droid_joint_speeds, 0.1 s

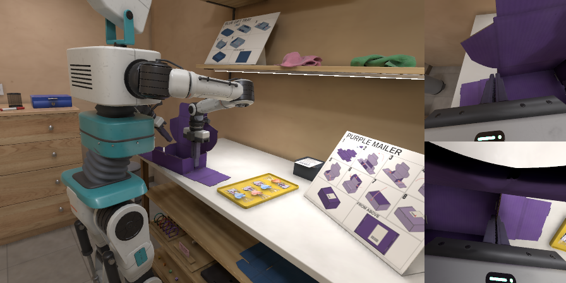R joints 84 17 -108 99 81 -72 83, 400 -35 38, 0 0 -100, 1 -100 0, 2. L joints 74 57 -108 140 16 -80 98, 426 203 104, 67 1 -74, 1 -100 -1, 4. Torso joints 405. Base. Camera -373 -859 459, 71 66 -26, 69 -72 5

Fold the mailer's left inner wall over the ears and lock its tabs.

[0.00, 0.00, 0.00, 0.00, -0.01, 0.00, 0.01, 1.00, 0.35, 0.33, 0.19, -0.16, 1.23, 0.46, -0.61, 1.00, 0.004, 0.000, 0.000, 0.00]
